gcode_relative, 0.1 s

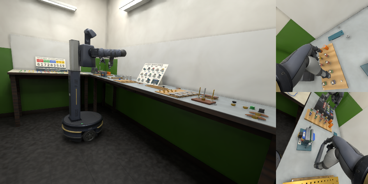R 422 74 967, 0 1 -100, 37 93 1, 54, tips 15 1 124, 15 94 126, 6 45 63, -10 43 56, -22 42 50. L 455 395 1027, 0 0 -100, -99 -15 0, 62, tips 15 5 125, 15 -99 126, 6 -44 74, -10 -40 66, -21 -39 60. Base. Camera -576 -1758 1025, 65 73 -19, 75 -65 8

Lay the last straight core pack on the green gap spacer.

T1 G91 G1 X-1.9 Y15.7 Z0.7 A0.0 B0.0 C3.5 S38.8
T2 G91 G1 X0.0 Y0.0 Z0.0 A0.0 B0.0 C0.0 S61.2
